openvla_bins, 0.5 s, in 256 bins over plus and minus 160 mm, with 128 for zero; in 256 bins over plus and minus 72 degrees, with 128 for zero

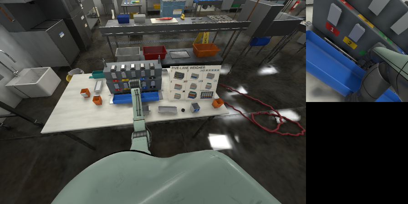R -149 -46 924, 1 68 73, -12 -73 67, 80, tips 19 7 149, 27 106 150, 5 106 150, -16 106 145. Base. Head -38 52. Camera 747, 0 -62 -79

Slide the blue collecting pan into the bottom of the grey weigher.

128 129 127 128 128 128 184 128 106 130 128 141 128 128 135 128 128 133 128 128 128 128 128 128
